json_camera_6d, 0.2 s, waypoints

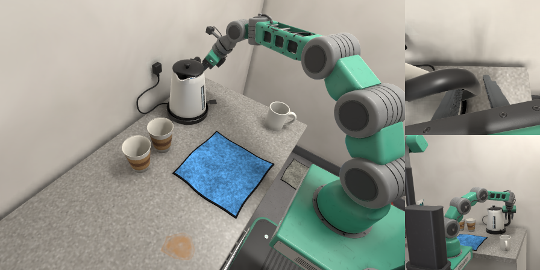R -21 -273 1029, -58 37 73, 36 -68 64, 42. Camera 702, 5 -67 -74
{"arm": {"position": [-0.021, -0.273, 1.029], "rotation": [-0.732, -0.632, -0.256, 0.365, -0.680, 0.636], "gripper": 0.042}}

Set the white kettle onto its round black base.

{"arm": {"position": [0.002, -0.288, 1.001], "rotation": [-0.733, -0.631, -0.256, 0.364, -0.680, 0.636], "gripper": 0.054}}
